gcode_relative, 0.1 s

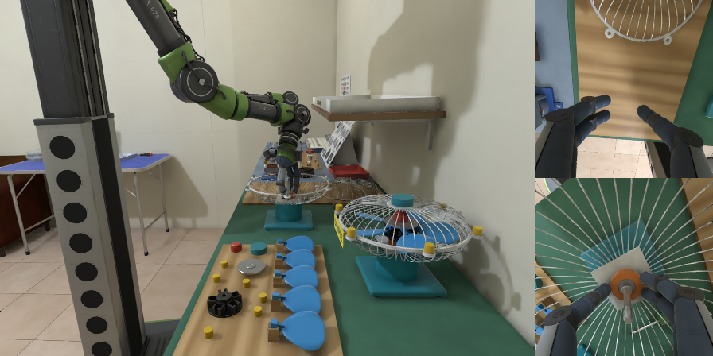R 496 -63 105, 0 -1 -100, 56 83 -1, 39, tips 0 -26 145, 12 30 147, -12 30 147. L 557 267 143, 0 -1 -100, -18 -98 1, 36, tips 0 27 146, 12 -26 146, -12 -26 147. Base. Camera 335 -1019 407, 10 96 -25, 99 -11 -3

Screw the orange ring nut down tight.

T1 G91 G1 X0.5 Y-0.1 Z-0.6 A-0.2 B-0.1 C8.3 S44.9
T1 M100 (thumb) 0.0 -2.1 0.0
T1 M100 (index) 0.0 1.3 0.1
T1 M100 (middle) 0.0 2.1 0.1
T2 G91 G1 X0.0 Y0.0 Z0.0 A0.0 B0.0 C0.0 S35.4
